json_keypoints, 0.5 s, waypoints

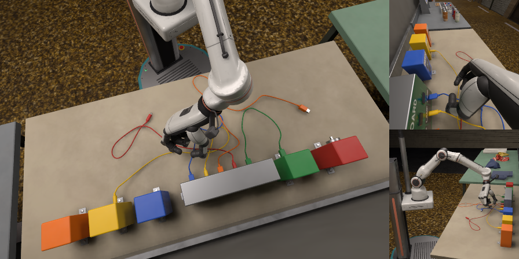R 687 -346 903, 44 -24 -87, -76 -61 -22, 14, tips 25 41 155, 24 92 157, 9 61 106, -14 57 94, -30 55 84. Base. Camera 815 -380 1510, -29 16 -94, 60 80 -4
{"arm": {"points": [634.2, -317.6, 1006.5, 699.9, -336.0, 906.3, 673.9, -356.9, 898.9], "thumb": [24.6, 41.4, 154.9], "index": [24.5, 92.4, 156.5], "middle": [9.1, 61.4, 105.8], "ring": [-13.8, 56.9, 93.7], "little": [-30.1, 55.3, 84.4]}, "base": [0.0, 0.0, 0.000]}

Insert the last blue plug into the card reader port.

{"arm": {"points": [625.2, -271.4, 997.3, 662.1, -322.9, 894.0, 628.5, -326.9, 889.6], "thumb": [25.0, 40.4, 154.3], "index": [24.6, 92.7, 156.2], "middle": [9.1, 61.4, 106.0], "ring": [-13.9, 56.8, 93.7], "little": [-29.6, 55.3, 84.4]}, "base": [-0.1, 0.1, 0.000]}
